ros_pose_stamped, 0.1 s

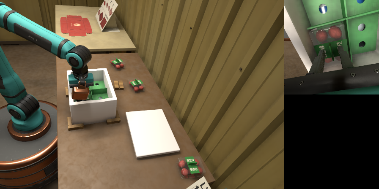R 431 -212 146, 0 0 -100, 100 9 0, 34. Base. Camera 466 -950 810, 28 71 -65, 96 -23 15
pose: {position: {x: 0.4312, y: -0.2120, z: 0.1462}, orientation: {x: 0.674, y: 0.739, z: 0.001, w: 0.001}}
gripper: {position: 0.0345}
base: {forward: 0.0000, left: 0.0000, turn_left: 0.000}

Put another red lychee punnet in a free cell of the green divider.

pose: {position: {x: 0.4373, y: -0.2171, z: 0.1762}, orientation: {x: 0.671, y: 0.742, z: 0.001, w: 0.004}}
